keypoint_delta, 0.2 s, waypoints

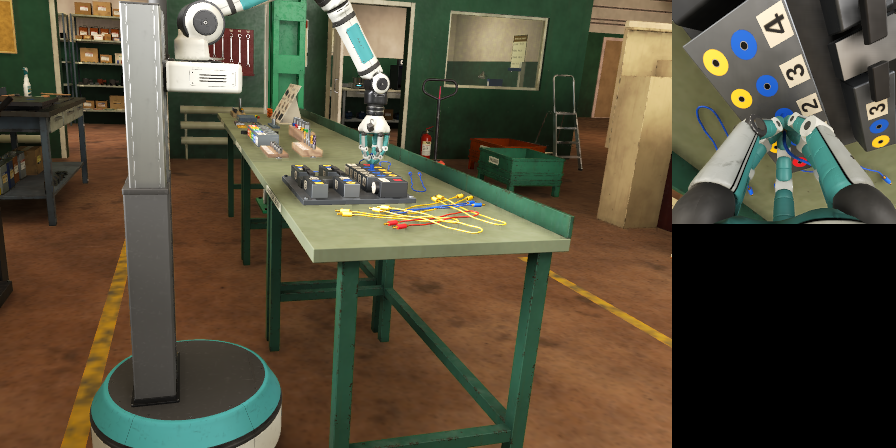R 137 296 1927, 0 100 0, -42 0 91, 3, tips 0 -9 147, 9 -3 148, 6 8 147, -5 7 147, -9 -3 147. Base. Camera 1259, 1 26 96, 100 -4 0

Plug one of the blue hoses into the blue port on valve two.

R499508501498501503501501495t500509496i494502498m496493495r507492495l507502497 B500500500
